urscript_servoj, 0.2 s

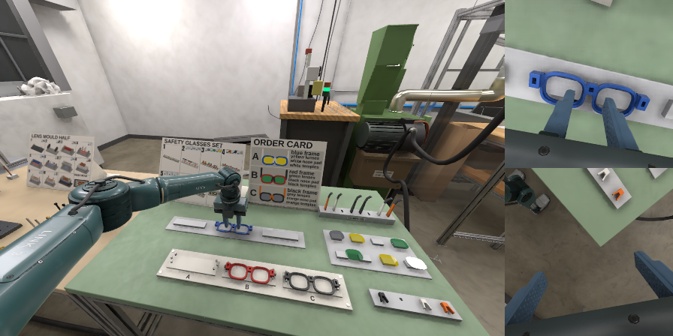R joints 64 119 -68 122 -79 82 -52, 233 -500 190, 2 1 -100, 84 -54 1, 110. L joints 82 19 -98 65 -92 77 -138, 559 111 42, 0 0 -100, -8 -100 0, 36. Torso joints 472. Base. Head 4 30. Camera 119 6 546, 86 6 -50, 7 -100 0
servoj([1.1230, 2.0813, -1.1896, 2.1366, -1.3846, 1.4262, -0.9134]) # right
rq_move(0) # right
servoj([1.4225, 0.3301, -1.7168, 1.1317, -1.6136, 1.3369, -2.4071]) # left
rq_move(172) # left
set_torso([0.472])
set_base([0.000, 0.000, 0.0000])
set_head([0.0693, 0.5225])

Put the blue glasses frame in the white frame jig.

servoj([1.4056, 0.3219, -1.7214, 1.1130, -1.6218, 1.3199, -2.4150]) # left
